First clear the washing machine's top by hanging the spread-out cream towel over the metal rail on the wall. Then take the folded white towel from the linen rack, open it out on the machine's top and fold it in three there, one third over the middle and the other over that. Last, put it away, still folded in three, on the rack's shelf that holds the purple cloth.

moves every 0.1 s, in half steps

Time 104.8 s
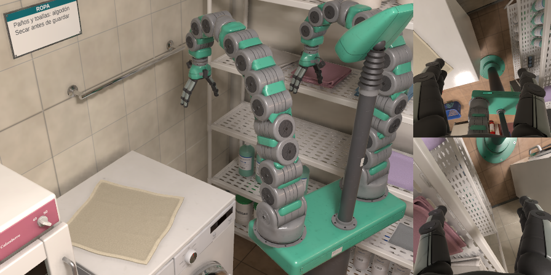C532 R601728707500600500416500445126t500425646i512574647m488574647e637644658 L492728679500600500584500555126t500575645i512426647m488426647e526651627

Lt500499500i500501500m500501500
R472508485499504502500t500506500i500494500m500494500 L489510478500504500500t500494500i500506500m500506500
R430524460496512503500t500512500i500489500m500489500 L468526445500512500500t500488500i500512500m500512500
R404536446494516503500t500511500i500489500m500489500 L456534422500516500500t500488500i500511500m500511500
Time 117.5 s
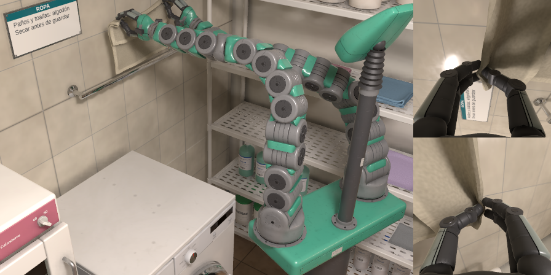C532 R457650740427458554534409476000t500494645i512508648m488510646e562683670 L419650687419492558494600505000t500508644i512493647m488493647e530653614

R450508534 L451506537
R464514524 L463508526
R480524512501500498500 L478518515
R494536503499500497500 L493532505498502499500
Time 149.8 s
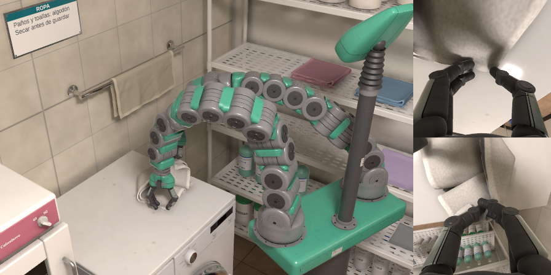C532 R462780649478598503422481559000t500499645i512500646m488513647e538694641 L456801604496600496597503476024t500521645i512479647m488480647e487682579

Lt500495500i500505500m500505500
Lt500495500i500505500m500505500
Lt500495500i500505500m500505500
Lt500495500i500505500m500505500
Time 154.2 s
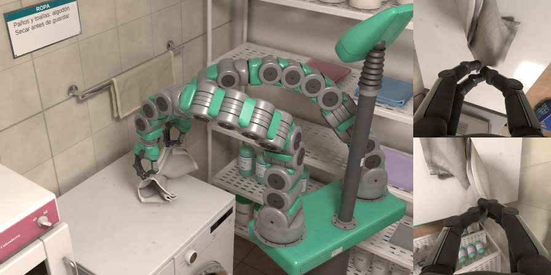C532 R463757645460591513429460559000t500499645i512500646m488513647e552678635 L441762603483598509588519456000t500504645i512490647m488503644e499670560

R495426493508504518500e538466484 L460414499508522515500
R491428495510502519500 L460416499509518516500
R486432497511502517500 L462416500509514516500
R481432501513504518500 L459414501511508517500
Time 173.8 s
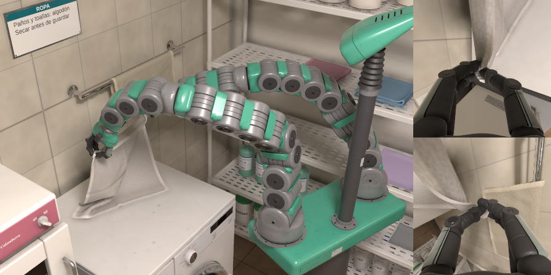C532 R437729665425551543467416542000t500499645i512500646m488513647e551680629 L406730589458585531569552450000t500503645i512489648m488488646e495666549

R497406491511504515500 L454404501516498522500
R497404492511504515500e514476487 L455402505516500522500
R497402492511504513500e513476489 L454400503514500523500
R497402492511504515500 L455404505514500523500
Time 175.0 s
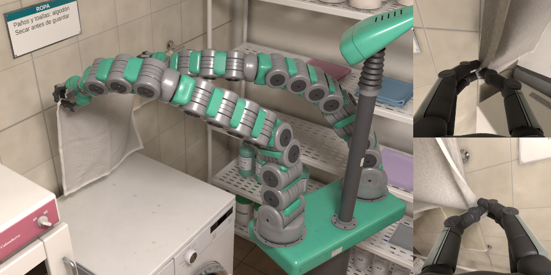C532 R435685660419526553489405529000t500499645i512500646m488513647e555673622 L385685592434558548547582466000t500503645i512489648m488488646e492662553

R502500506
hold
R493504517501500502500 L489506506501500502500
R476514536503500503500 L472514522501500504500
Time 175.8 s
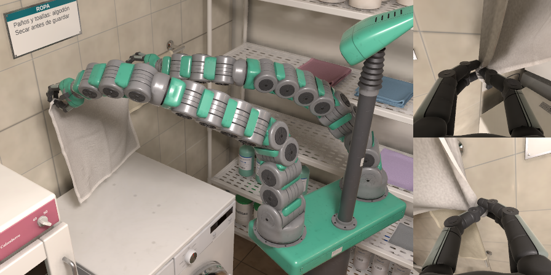C532 R426690671419521554493404527000t500499645i512500646m488513647e546681629 L376690602432553550543585469000t500502645i512489648m488488646e484667559

R473530545503500503500 L467530532
R489544529499498498500 L484540514
R506550513496498493500 L501550497497498499500
R515554501494498489500 L510556486494498496500
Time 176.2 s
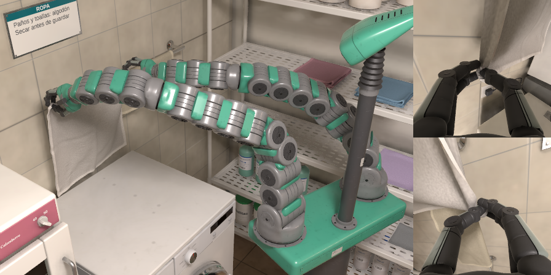C532 R423698675418521554493404527000t500499645i512500646m488513647e543686633 L372698606431553550542585469000t500502645i512489648m488488646e482671561

R521558495494498487500 L517558482493498492500
R525564494490498484500 L522560478494500489500
R534564488490498482500 L529560473492500488500
R544564479487498481500 L537562466489498485500
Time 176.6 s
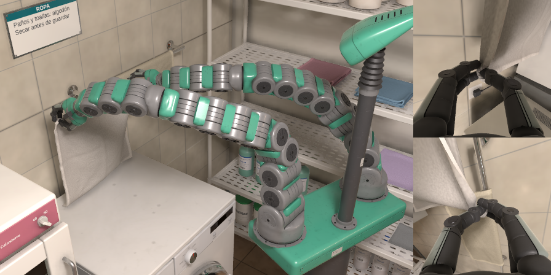C532 R428710672420532550483407533000t500499645i512500646m488513647e547683631 L377710603435559548548581465000t500503645i512489648m488488646e484672555

R552564474487498479500 L546564461488498483500
R554564471486498477500 L550566460487500481500
R553568469485496475500 L549564458487500481500
R554564471486496477500 L547564459487500481500
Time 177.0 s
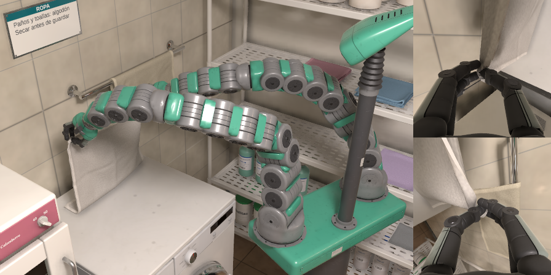C532 R438723665424548544470414541000t500499645i512500646m488513647e553678628 L387724595443570542557571458000t500503645i512489648m488488646e488672549

R553566469486496477500e522480509 L547562457485498482500
R553566469486496477500 L549564458485498480500
R555570469485496475500 L549564458485500480500
R553568469485496475500 L547562459487500481500e509510482
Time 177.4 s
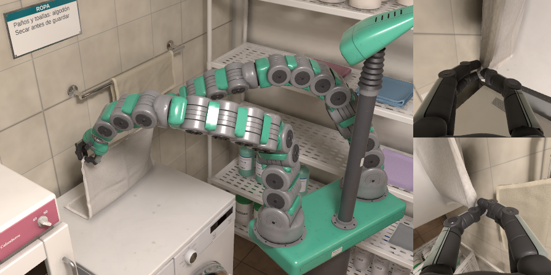C532 R449737657431562536457424548000t500499645i512500646m488513647e558675629 L398738587453581535565559452000t500503645i512490647m488488646e491672546

R553566469484496478500 L548562460485498482500e507510485
R555566469486496477500 L550564460485498482500e507506489
R555566471486496477500 L550564460485500482500
R553566469486494477500 L547564459485500480500
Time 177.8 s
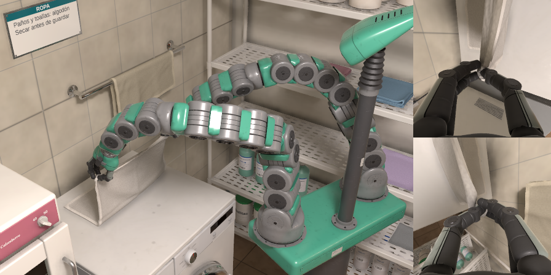C532 R460751649440575527445436554000t500499645i512500646m488513647e560675631 L409751579463589527572546448000t500503645i512490647m488488646e493674542

R552564467484494478500 L548562460485500482500
R552562467484496478500 L547560459488498483500
R554560467487496479500 L549556458489498485500
R554556467488494479500 L550552460489500487500
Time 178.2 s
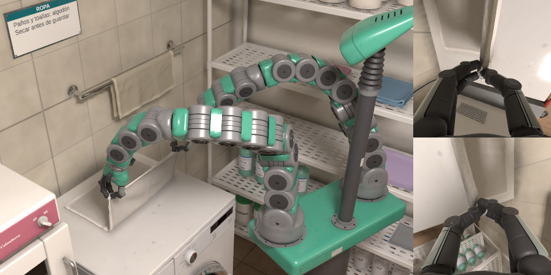C532 R470763642450585517436451558000t500499645i512500646m488512647e562676633 L420764572474595519577532444000t500503645i512490647m488488646e494676540

R555556469487494479500 L550550460490500489500
R555554469487496481500 L547548459490498489500
R554554467489496480500 L549550458489498487500
R554552467487496481500 L549550458489500487500
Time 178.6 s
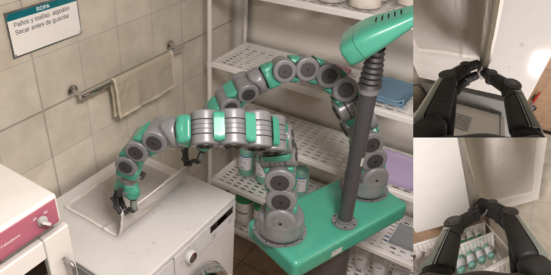C532 R481774634461592508428464560000t500499645i512500646m488512647e562678635 L431775564483598513579522443000t500503645i512490647m488489646e496678537

R554552467487496481500 L549550458490500489500
R554554467487494479500 L550550460490500489500
R554554467487494479500e494526525 L550550460490498489500
R554552467487496481500 L549550458490498489500
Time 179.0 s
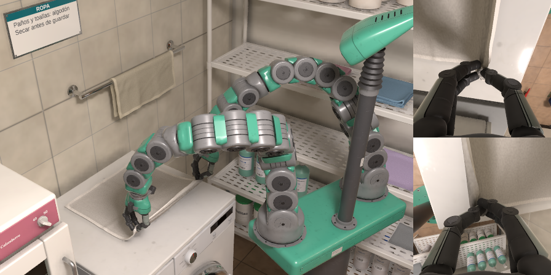C532 R492785626473596498423480560000t500499645i512500646m488512646e562682639 L441786556490599507580512442000t500503645i512490647m488489646e498681534

R549550471488496483500 L545550464492500488500
R538548481490496484500 L533546472492500488500
R522544490491496486500 L519542481492500490500
R510542499492496488500 L505540490494500494500
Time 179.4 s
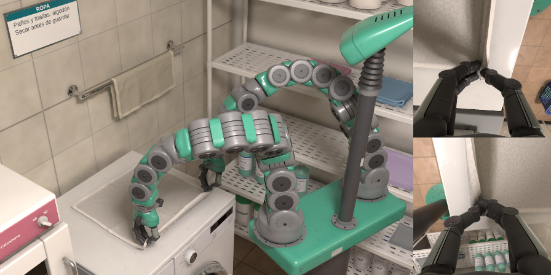C532 R499795621483598490420492560000t500499645i512500646m488512646e559687641 L449795551499600502581502441000t500503645i512490647m488489646e495684534

R503532503495496491500 L497530497495498498500
R503516503
L499502496
hold
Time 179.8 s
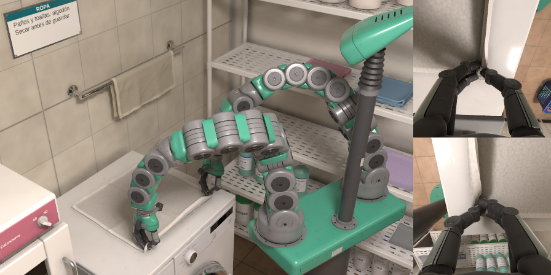C532 R500799621487598488420496559000t500499645i512500646m488512646e556691643 L449799551500600501581500441000t500503645i512490647m488489646e492686535

hold
Rt500518488i500486492m500484493 Lt500481488i500518491m500515493
Rt500501496i500502497m500495497 Lt500497495i500505496m500503497
Rt500487500i500520501m500509500 Lt500517500i500490499m500490500
Rt500475501i500525501m500514501 Lt500521501i500484500m500486501
R503502503t500474501i500521501m500516501 Lt500522501i500483501m500485501
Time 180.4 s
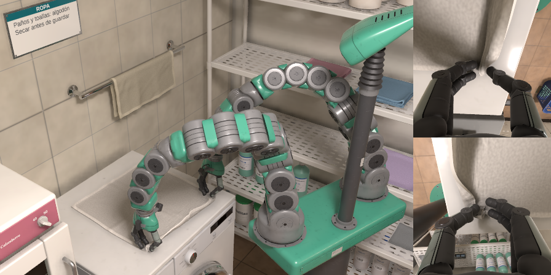C532 R500799621487598488419496559020t500482645i512518647m488521646e557691643 L448799550500600500581500442023t500520645i512480646m488479646e492686535

Ri500512500m500509500 Lt500512500i500490500m500492500
Rt500494500m500503500 Lt500504500i500496500m500497500
Rt500500501
hold
Li500501500
Rt500501500
hold
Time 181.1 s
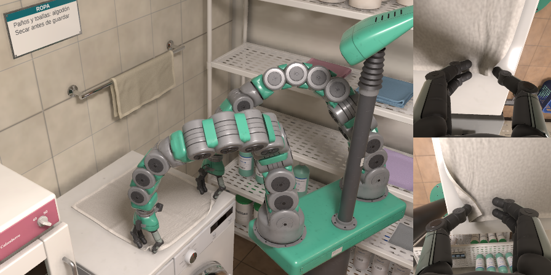C532 R500799621487598488419497559036t500473646i512526646m488526647e557691643 L448799550500600500581500442036t500527646i512474646m488474646e492686535

hold
R504478501t500502500i500499500m500499500 L502478495t500498500
R508456499500498500500t500506498i500496499m500496499 L504458492500504500500t500494498i500504499m500504499
R508456497503482501500t500502500i500499500m500499500 L504456492500518500500t500498500i500501500m500501500
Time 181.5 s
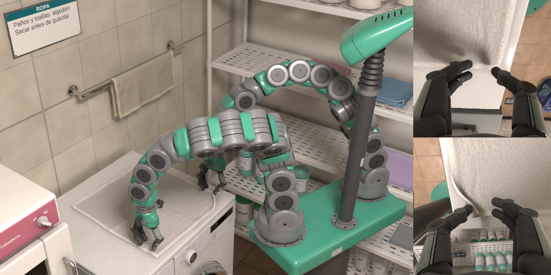C532 R501793621487598488418496557031t500476645i512524646m488524646e559688643 L449793549499600500579500439031t500524645i512476646m488475646e495683535

R507470496506464500500t500506498i500495499m500495499 L505468496499536498500t500494498i500505499m500505499
R506484494511440501500t500498501i500500501m500500501 L509484501499560496500t500502501i500500501m500501501
R502494493511422502500t500498501 L511494507501578497500t500502501
R500498494511414501500 L511498507501588497500m500499501
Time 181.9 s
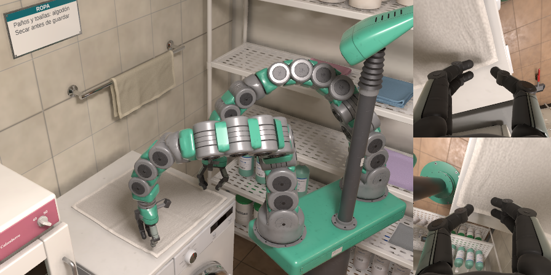C532 R502790620491599490401492512031t500476645i512524647m488524647e560686643 L451790549501600500543500410030t500524645i512476647m488477647e499684531

R500498494513412500500e490514491 L511498507501588496500
R499498492511412501500 L511498507501588497500
R501500491508412499500 L511498507501590497500
R499498492508412499500 L511498507501590497500e504504499
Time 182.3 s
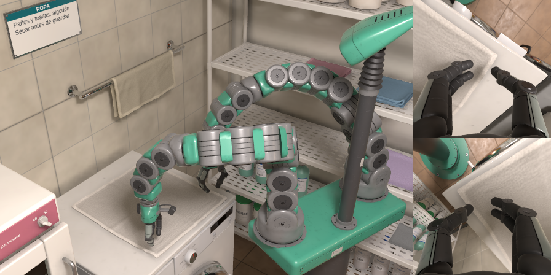C532 R502789618497600492414493449032t500475646i512524647m488524647e558689640 L453789551502600500477500403031t500525646i512476647m488476647e501688528

R499496492506410500500 L511498507501588497500e501500502
R501498491506410498500 L511498507502588495500e499496504
R501498491505418496500 L508498506503582497500e501500502
R499498496503448497500 L505500502501552497500
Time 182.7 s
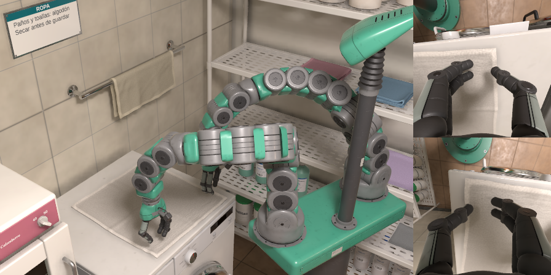C532 R502789616502600496460497409032t500475646i512524647m488524647e555690636 L455789552504600499426503433031t500525646i512476647m488476647e502687529

hold
hold
R501500497 L500500500500500500500
R503502497 L502502499
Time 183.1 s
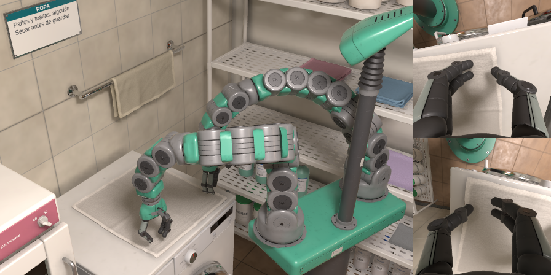C532 R503789616503600496463497407032t500475646i512524647m488524647e555691635 L456789552505600499423503436031t500525646i512476647m488476647e502688529

R516514492 L513516494500502500500
R529526486498504501500 L521530487500504500500
R537532483 L524534483500504500500
R535534484500504500500 L522534484502504499500
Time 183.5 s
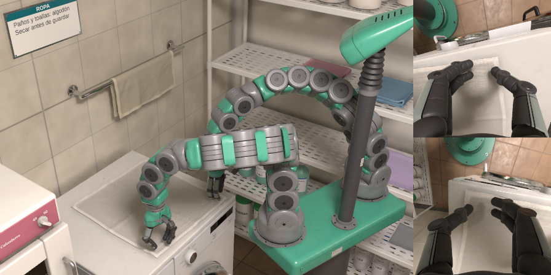C532 R509794613502600496461497408032t500475646i512524647m488524647e557691637 L460795549505600499422503438031t500525646i512476647m488476647e503690526

R524530490 L516530490
R515526493500502500500 L507524496
R506524498 L501520497
R501522502 L500516500
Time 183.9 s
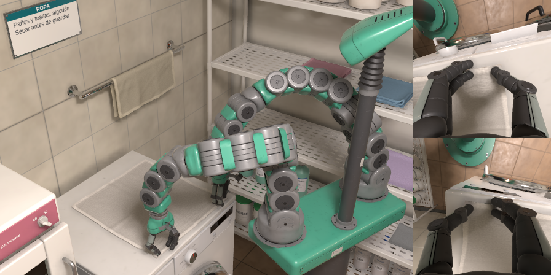C532 R511800612502600496460497409032t500475646i512524647m488524647e557693636 L461800548505600499421504438031t500524645i512476647m488476647e503693525

L498510501
R500506500
L500506500
Rm500500499
Rt500502500i500496499m500496499 Lt500499501i500504500m500503500
R499504498t500504500i500494500m500495500 L501506502t500496501i500506500m500505500
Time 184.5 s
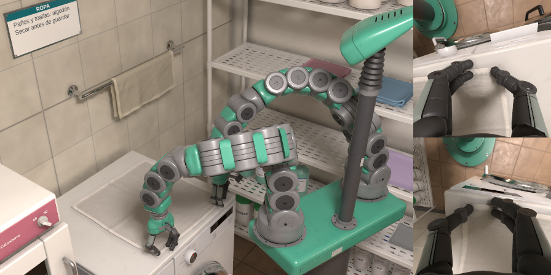C532 R511801612502600496460497409030t500476645i512523647m488523646e557693636 L461801548505600499421503438030t500524645i512477647m488476647e503693525

R497502497 L503504503i500506500
R496502495t500504500i500495500m500496500 L504504505t500495500i500506500m500505500
R496502495t500504500i500494500m500495500 L504504505500500500500t500495500i500506500m500505500
R496502495t500504500i500494500m500495500 L504504505t500495500i500506500m500505500
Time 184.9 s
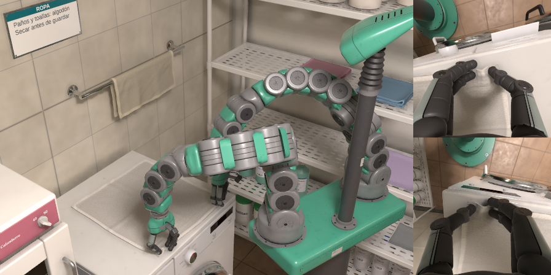C532 R511801612502600496460497409020t500481645i512516647m488518646e556694635 L462800549504600499421503438018t500519645i512484647m488481647e503692525

R497502497t500504501i500495500 L505504502t500495500i500506499m500505500
R497502497t500504501i500494500m500495500 L506504504t500495500i500506499m500505500
R497502497t500504500i500494500m500495500 L506504504t500495500i500506500m500505500
R497502497t500505500i500494500m500495500 L504504505t500496500i500505500m500505500
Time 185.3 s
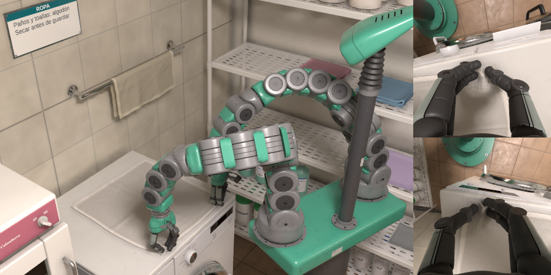C532 R510800611502600496460497409009t500486645i512510647m488514647e556694635 L462801550504600499421503438007t500512645i512491647m488486647e503692526

R497504497t500505500i500494500m500495500 L504504505t500496500i500505500m500505500
R499502496t500505500i500494500m500495500 Lt500496500i500505500m500505500
Rt500505500i500494499m500495500 Lt500496500i500505500m500505500
Rt500505500i500494499m500494500 Lt500496500i500505500m500502500
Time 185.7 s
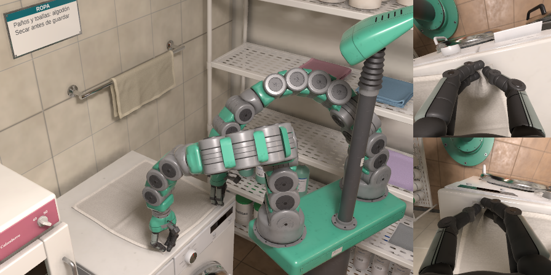C532 R510800610502600496460497409001t500490646i512505648m488510647e555694634 L463800550504600499421503438000t500508645i512497647m488489647e503692526

Rt500501500m500494500 Lt500495500m500501500
Rm500495499 Lt500495500
Rt500511495i500489495m500491496 Lt500499499m500502499
Rt500521490i500483491m500484492 Lt500490495i500509496m500510497
R501504502t500527485i500478487m500480489 Lt500482490i500515492m500517493
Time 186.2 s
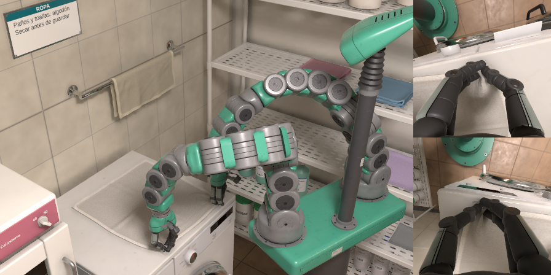C532 R510800610502600496460497409000t500491646i512504648m488508647e555694634 L463800550504600499421503438000t500506645i512499647m488489647e503692526

Lt500476485i500519488m500522490
R501484502i500480489 L502486499t500477486i500517489
R500454500t500521487i500490495 L502456499i500516490
R498432501 L501432502
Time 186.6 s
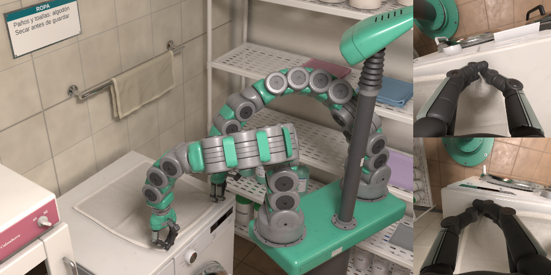C532 R510796610502600496460497409000t500495645i512492642m488509647e557691634 L463796550504600500421503439000t500504645i512503645m488490647e506690526

R498422501e522464501 L497424503e525456512
R499418503502500499500 L496418501500500500500e523448518
R493412504503500501500 L493412504499500503500
R493410504 L494410506499500503500
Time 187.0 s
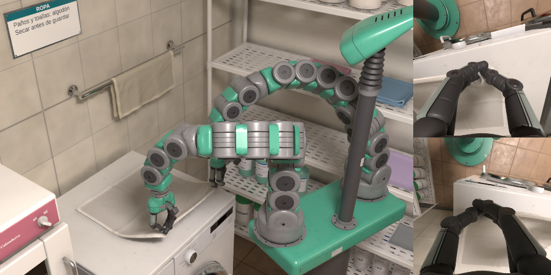C532 R509778611501600497460497409000t500495645i512492642m488509647e562682634 L462779551503600499421502439000t500504645i512503645m488490647e512680528

R492410503502500499500 L493408504501500502500
R493408504504500501500 L493406504501500502500
R493410504504500501500 L493408504501500502500
R493410504 L494408506501500502500
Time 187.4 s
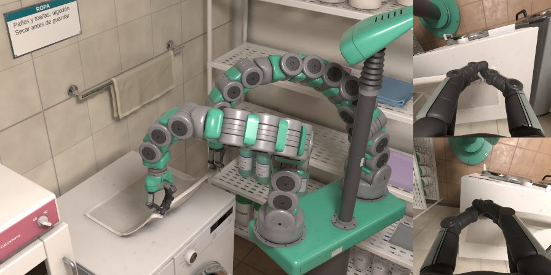C532 R507758612500600498460499408000t500495645i512492642m488509647e566673631 L461759552501600500421501439000t500504645i512503645m488490647e517672530

R493410504504500501500 L491408505
R495432504 L495432504
R498472501 L497470503500500500500
L500494500
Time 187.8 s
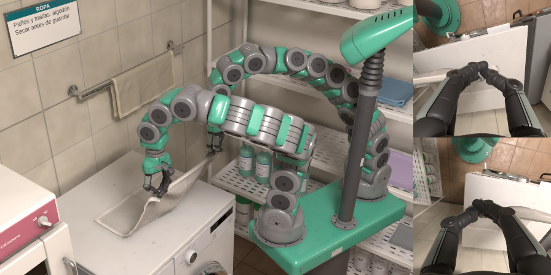C532 R506744613500600500460500408000t500495645i512492642m488509647e567667627 L460745553500600500421500439000t500504645i512503645m488490647e518666532

hold
hold
hold
hold
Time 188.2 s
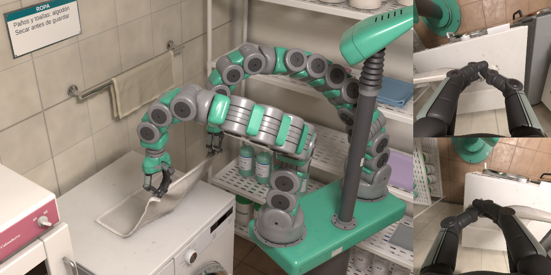C532 R506745612500600500460500408000t500495645i512492642m488509647e567668627 L460745553500600500421500439000t500504645i512503645m488490647e518666532

hold
hold
hold
hold
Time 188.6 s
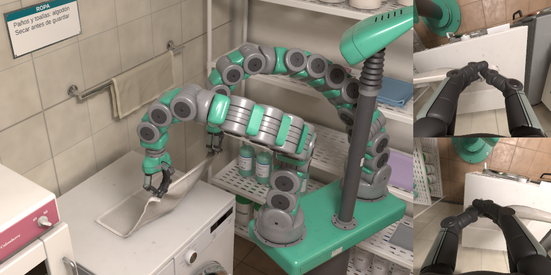C532 R506745612500600500460500408000t500495645i512492642m488509647e567668627 L460745553500600500421500439000t500504645i512503645m488490647e518666532

R502532499 L503534497
R506566498 L507568496
R507582496e492536520 L509580495
R506580498 L506576494
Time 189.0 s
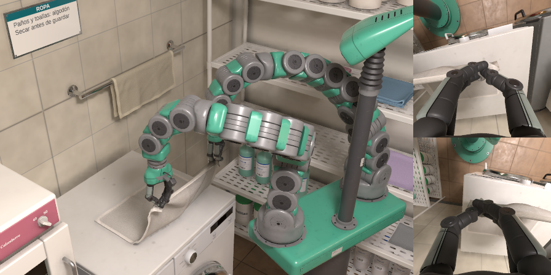C532 R507756612500600500460500408000t500495645i512492642m488509647e566672629 L461756552501600500421500439000t500504645i512503645m488490647e517671530

R497574503497500497500 L500570500497500499500
R486566513496502495500 L487562511497500497500
R464550525493502492500 L468550524495500491500
R451536536492500488500 L448538534492498488500
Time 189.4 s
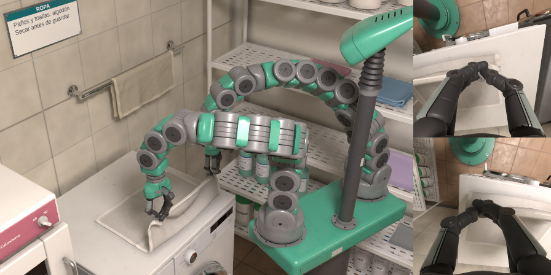C532 R504770615504600497459499409000t500495645i512492642m488509647e559681631 L458770554504600497421502439000t500504645i512503645m488490647e509676532

R449532536492500488500 L448530539490500489500
R458530531492500490500 L455530534490500491500
R460530531492500490500 L457528529493498492500
R460528531492500490500e437554490 L459528529490500491500
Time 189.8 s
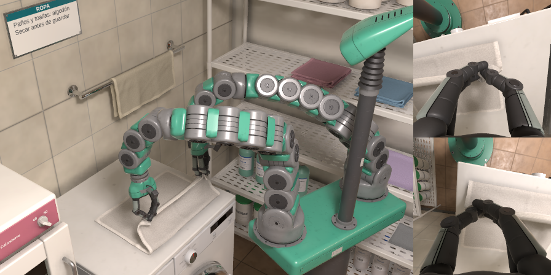C532 R494776622513599490459496409000t500495645i512492642m488509647e546693628 L448777561513599491422505438000t500504645i512503645m488490647e491679545

R457528529494500489500e434554499 L460528531490500491500
R459536529494500489500e434556512 L461536528492500490500
R466546524492500490500e439560521 L465544527493500492500
R468550524493502492500e446558529 L468550524493498492500m500520491
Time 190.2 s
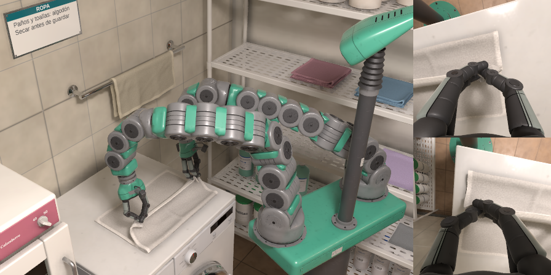C532 R485784628520597485459495409000t500495645i512492642m488509647e532706630 L440784567521597485422507437000t500504645i512503645m488490647e476684558

R474554522495502491500e454554533 L471552520494498494500
R475556519496500493500e457554536 L473554520494500494500
R473552520494500494500e460556537 L474554517494500496500
R482540515e474544528 L483538512495500498500
